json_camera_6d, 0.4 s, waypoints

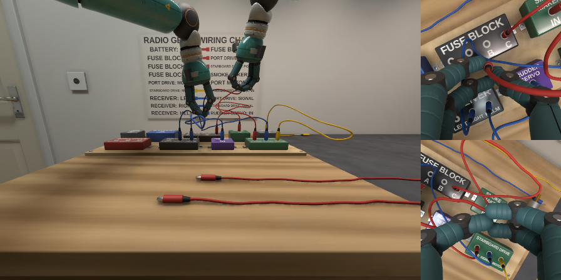R 102 -168 475, -13 80 58, 84 -22 50, 0, tips 0 -6 129, 12 3 130, -12 4 130. L -24 -92 462, 17 87 47, 88 8 -47, 0, tips 0 6 145, 12 -13 148, -12 -3 144. Base. Head 0 13. Camera 125, 0 -98 -22
{"right": {"position": [0.102, -0.168, 0.475], "rotation": [-0.528, -0.552, 0.645, 0.839, -0.221, 0.498], "gripper": 0.000, "thumb": [0.000, -0.006, 0.129], "index": [0.012, 0.003, 0.130], "middle": [-0.012, 0.004, 0.130]}, "left": {"position": [-0.024, -0.092, 0.462], "rotation": [0.450, -0.491, 0.746, 0.877, 0.083, -0.474], "gripper": 0.000, "thumb": [0.000, 0.006, 0.145], "index": [0.012, -0.013, 0.148], "middle": [-0.012, -0.003, 0.144]}, "base": [0.000, 0.000, 0.000], "head": [0.000, 0.219]}

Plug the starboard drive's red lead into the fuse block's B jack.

{"right": {"position": [0.095, -0.141, 0.487], "rotation": [-0.549, -0.553, 0.627, 0.825, -0.235, 0.514], "gripper": 0.000, "thumb": [0.000, -0.002, 0.126], "index": [0.012, 0.001, 0.129], "middle": [-0.012, 0.001, 0.129]}, "left": {"position": [-0.031, -0.064, 0.474], "rotation": [0.448, -0.493, 0.746, 0.878, 0.085, -0.472], "gripper": 0.000, "thumb": [0.000, -0.004, 0.140], "index": [0.012, -0.001, 0.143], "middle": [-0.012, -0.001, 0.143]}, "base": [0.000, 0.000, 0.000], "head": [0.000, 0.219]}
